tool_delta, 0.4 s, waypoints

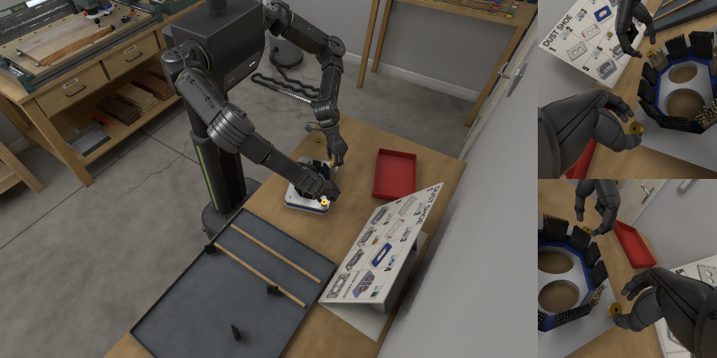R 154 948 673, 1 100 1, 95 -1 32, 31, tips 12 18 104, 20 61 106, 5 61 105, -8 34 51, -18 33 47. L 204 951 855, 2 100 3, -45 -2 89, 28, tips 13 -19 104, 20 -60 106, 5 -60 106, -8 -34 52, -18 -34 47. Base. Camera 1873, -4 78 63, 100 5 0

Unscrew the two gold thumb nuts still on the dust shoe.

R499497501501500604500t500500500i500500500m500500500r500500504l501500503 L496500499502500604501t500500500i500500500m500500500r499500504l500501503 B500500500
